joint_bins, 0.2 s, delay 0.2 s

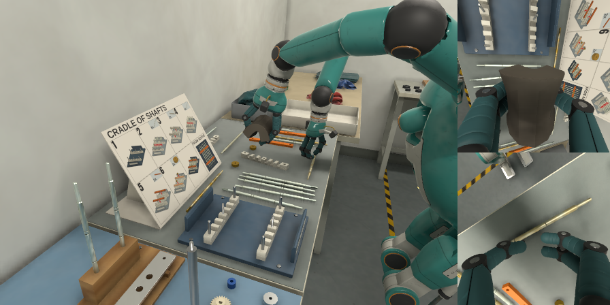R joints 131 33 -127 103 112 -41 14, 445 -45 42, 2 0 -100, 45 89 1, 20, tips 0 -19 129, 12 18 131, -12 18 131. L joints 136 71 -119 96 -73 61 44, 579 260 221, 27 0 -96, 96 0 27, 24, tips 0 22 146, 12 -20 147, -12 -19 146. Torso joints 438. Base. Camera 357 1034 554, 34 -84 -43, -93 -38 1

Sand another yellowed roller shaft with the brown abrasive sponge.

130 121 128 123 135 128 193 40 128 128 128 128 128 128 128 128 128 128 128 128 128 128 128 128 40 128 128 128 128 128 128 128 128 128 128 128 128 128
